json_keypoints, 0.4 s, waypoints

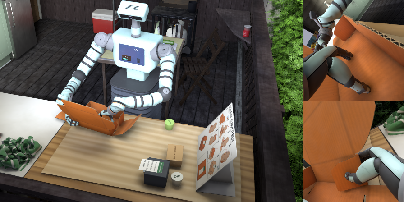R 601 -104 57, -1 96 -27, 100 -1 -8, 20, tips 13 26 103, 17 57 104, 4 60 104. L 507 24 22, 1 -2 -100, -1 100 -2, 81, tips 13 7 103, 18 -89 104, 3 -89 105. Base. Camera 1875 839 1263, -77 -30 -56, -38 92 4
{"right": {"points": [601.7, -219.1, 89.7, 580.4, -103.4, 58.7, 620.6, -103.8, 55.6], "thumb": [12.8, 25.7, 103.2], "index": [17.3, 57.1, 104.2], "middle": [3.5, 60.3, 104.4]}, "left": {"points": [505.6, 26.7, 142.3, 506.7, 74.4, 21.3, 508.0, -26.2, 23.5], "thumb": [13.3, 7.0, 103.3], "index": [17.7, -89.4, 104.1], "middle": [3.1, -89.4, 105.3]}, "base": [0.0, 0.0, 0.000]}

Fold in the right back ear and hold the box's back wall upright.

{"right": {"points": [602.6, -219.1, 86.9, 589.5, -102.3, 60.1, 613.6, -102.4, 58.4], "thumb": [13.1, 35.8, 101.1], "index": [17.2, 48.8, 103.2], "middle": [3.5, 54.8, 104.5]}, "left": {"points": [507.2, 28.0, 132.4, 507.5, 73.0, 12.6, 508.7, -15.8, 12.2], "thumb": [10.6, 5.1, 103.6], "index": [17.4, -88.6, 104.4], "middle": [3.3, -72.1, 107.3]}}
